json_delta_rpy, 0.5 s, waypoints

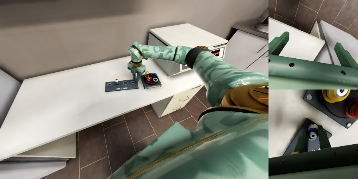R 553 -315 796, 0 -1 -100, -93 -37 1, 23. L 402 404 1004, 0 0 -100, 0 100 0, 110. Base. Head -34 52. Camera 174 -42 1260, 51 -34 -79, -56 -83 0

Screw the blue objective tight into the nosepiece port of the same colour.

{"right": {"position": {"x": -1.0, "y": -3.5, "z": 36.6}, "rotation": {"roll": 0.3, "pitch": 0.4, "yaw": 14.1}, "grip": 0.17}, "left": {"position": {"x": -0.1, "y": 0.0, "z": 0.1}}, "base": {"forward": 0.0, "left": -0.1, "turn_left": 0.0}}
